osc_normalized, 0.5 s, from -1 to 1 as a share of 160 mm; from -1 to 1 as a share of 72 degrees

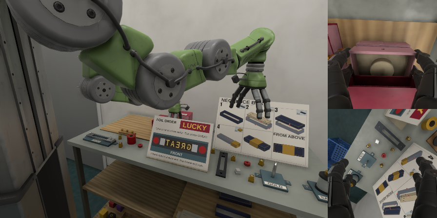R 636 36 279, 0 0 -100, 0 100 0, 126, tips 18 -74 147, 18 74 147, -18 74 147, -18 -74 147. L 472 431 74, 0 1 -100, -63 -77 0, 117, tips 18 67 147, 18 -66 147, -18 -66 147, -18 66 147. Base. Camera 142 -448 456, 27 92 -28, 96 -28 1

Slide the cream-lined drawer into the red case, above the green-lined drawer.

[0.000, 0.000, 0.000, 0.000, 0.000, 0.000, -1.00, 0.000, 0.000, 0.000, 0.000, 0.000, 0.000, 0.000, 0.000, 0.000, 0.000, 0.000, 0.000, 0.004, -0.006, 0.001, 0.000, 0.000, 0.000, -1.00, 0.000, 0.092, -0.014, 0.000, -0.132, -0.020, 0.000, -0.118, -0.021, 0.000, 0.118, -0.021, 0.000, 0.000, 0.000]
